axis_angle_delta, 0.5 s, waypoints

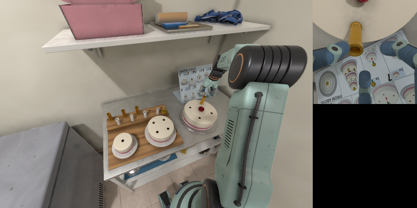R 475 -351 199, 18 -6 -98, 88 47 13, 46, tips 0 -31 146, 27 15 146, -27 15 146. Base. Head -21 45. Camera 48 181 683, 66 -25 -71, -36 -93 0

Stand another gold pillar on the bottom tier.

position: 4.5 17.5 0.8; rotation: -0.04 0.02 1.00 24.3; gripper: 4.6; thumb: 0.0 0.0 0.0; index: 0.0 0.1 0.1; middle: 0.1 0.0 0.0
